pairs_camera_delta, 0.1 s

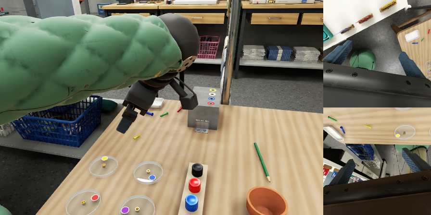R -65 -2 522, -38 46 80, -31 75 -58, 110. L -192 -422 878, 3 87 49, 59 38 -71, 110. Camera 407, -3 -87 -49

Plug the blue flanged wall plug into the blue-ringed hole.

R: position x=+6 y=-14 z=+45 rotation rx=-0.6 ry=+0.1 rz=+7.0 | L: position x=+1 y=+1 z=+1
